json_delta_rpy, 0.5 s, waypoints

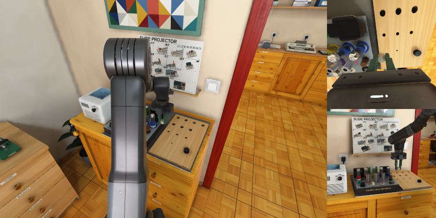R 526 -281 135, 0 0 -100, -76 -65 1, 22. Base. Camera -87 -35 689, 75 -31 -58, -38 -92 0

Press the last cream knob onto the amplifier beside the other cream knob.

{"arm": {"position": {"x": 42.9, "y": 136.7, "z": 17.1}, "rotation": {"roll": 0.3, "pitch": 0.0, "yaw": 0.0}, "grip": 0.00}}
